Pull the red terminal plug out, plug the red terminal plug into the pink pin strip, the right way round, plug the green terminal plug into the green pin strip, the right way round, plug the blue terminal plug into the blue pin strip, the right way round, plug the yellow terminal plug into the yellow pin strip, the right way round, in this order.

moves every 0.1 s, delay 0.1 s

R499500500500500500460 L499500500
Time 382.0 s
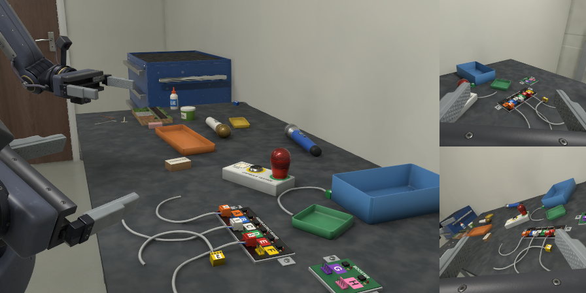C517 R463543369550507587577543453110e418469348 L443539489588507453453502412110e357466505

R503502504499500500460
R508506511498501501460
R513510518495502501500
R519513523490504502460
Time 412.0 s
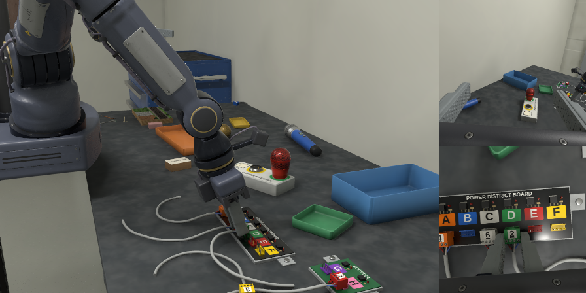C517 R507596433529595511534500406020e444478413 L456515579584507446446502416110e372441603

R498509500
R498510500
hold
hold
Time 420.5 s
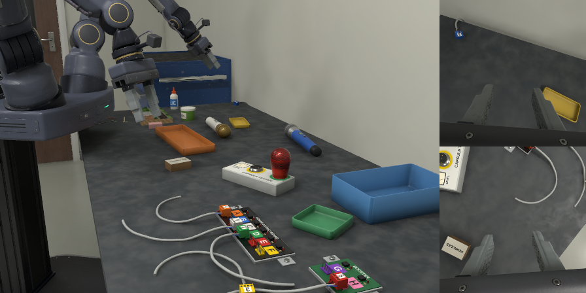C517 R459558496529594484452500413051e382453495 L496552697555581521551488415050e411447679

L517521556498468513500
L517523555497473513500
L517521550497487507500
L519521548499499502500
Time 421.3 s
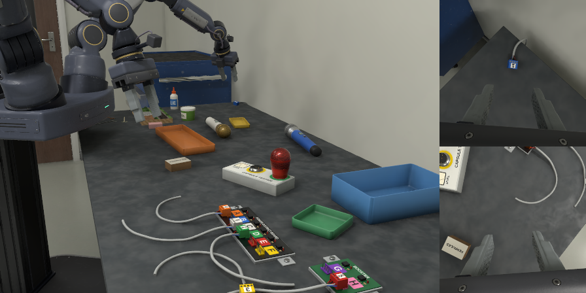C517 R459558496529594484452500413051e382453495 L512572739522591535583500445050e436477695

L509520520
L506518515501502499500
L504514510501502499500
L502511507
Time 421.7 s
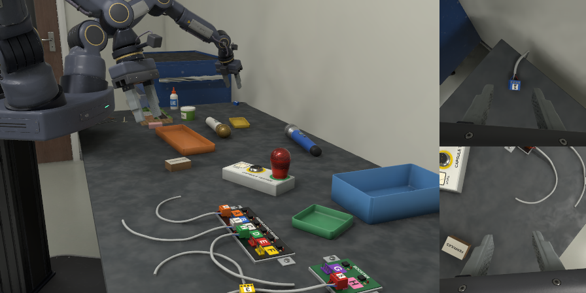C517 R459558496529594484452500413051e382453495 L516581749524591534581500442050e440489700

L501506503
hold
hold
hold
hold
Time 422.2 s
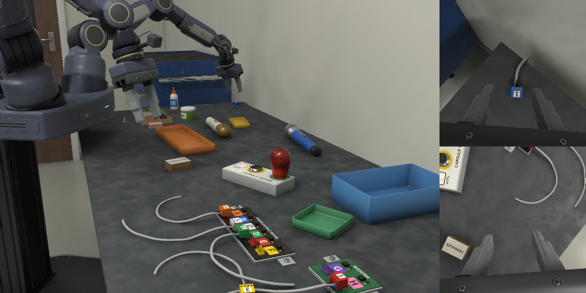C517 R459558496529594484452500413051e382453495 L517584751525591534581500441050e441492701

hold
L499497499
hold
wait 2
L501502499501500501479
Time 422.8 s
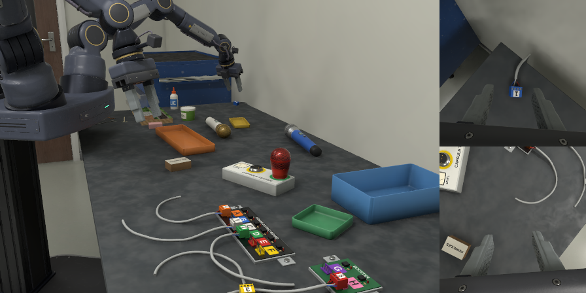C517 R459558496529594484452500413051e382453495 L517584751525591534581500441050e440492701

L502505499502500503500
L503508498504500506500
L502511498506500508500
L502513498507500509500
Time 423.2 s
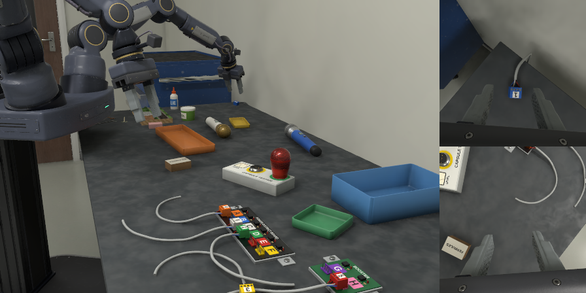C517 R459558496529594484452500413051e382453495 L518586750521591537581506441050e444495699

L500514500507499509500
L499513500505499507500
L499512499503500504500
L499510500502500502500
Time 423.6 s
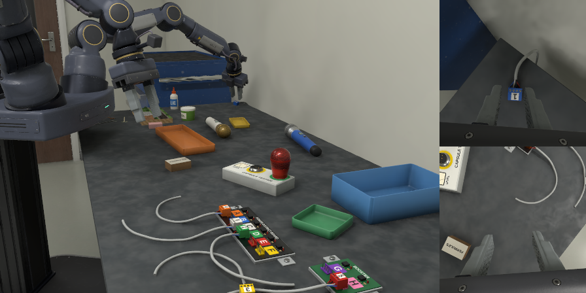C517 R459558496529594484452500413051e382453495 L519593750509589545579521443029e451503694

L499508500
L499507499
L499505500
hold
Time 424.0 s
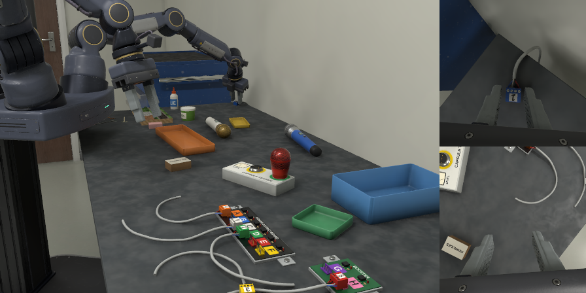C517 R459558496529594484452500413051e382453495 L519597750507588547579524443029e452507694

L499500499
L499499499500500500480
hold
hold
hold
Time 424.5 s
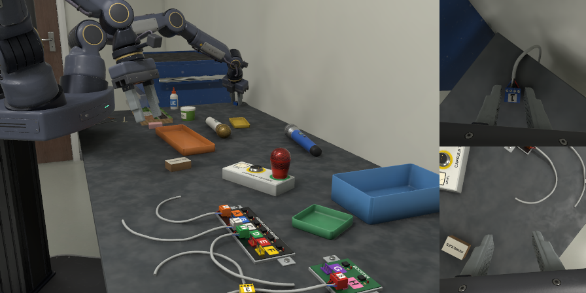C517 R459558496529594484452500413051e382453495 L519598750507588547579524443029e452508694

hold
hold
L499498500
L499490500
L499481499
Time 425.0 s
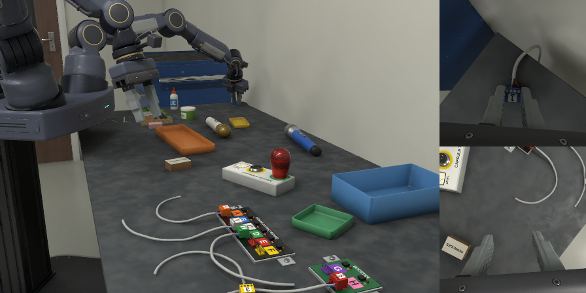C517 R459558496529594484452500413051e382453495 L519598750507588547579524443020e452508694

L499473499
L499467500
L499459500
L498454499e494473496
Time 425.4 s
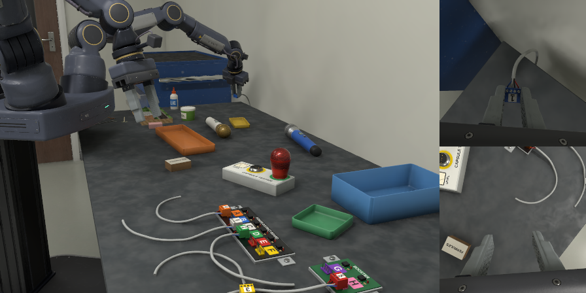C517 R459558496529594484452500413051e382453495 L519589750507588547579524443020e450501694

L497450498e492471494
L496446497e490470494
L492444493
L488448489
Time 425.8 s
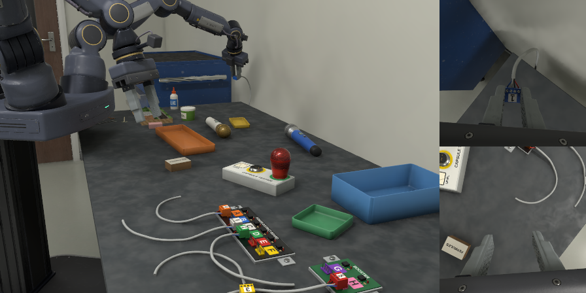C517 R459558496528595484452500413051e382453495 L518565749507588547579524443020e446487692

L485453486
L483458484
L481466483
L481471482
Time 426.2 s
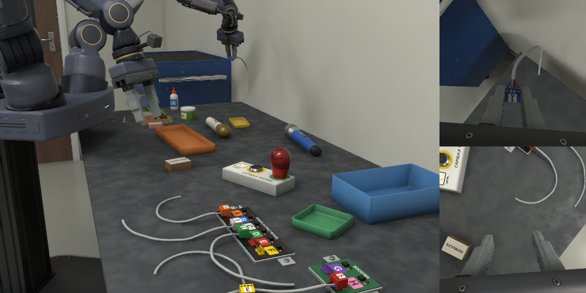C517 R459558496529594484452500413051e382453495 L512545744507588547579524443020e438471689

L482476483
L483479484
L485483487
L488486489
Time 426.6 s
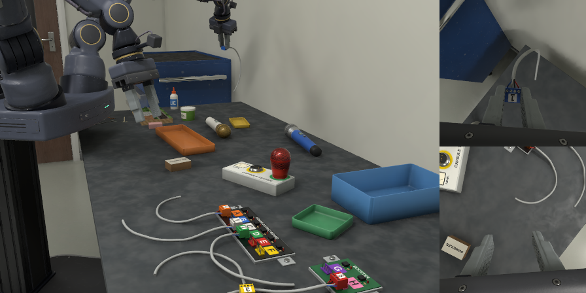C517 R459558496529594484452500413051e382453495 L505534737507588547579524443020e429460685

L493492494
L497497498
hold
hold
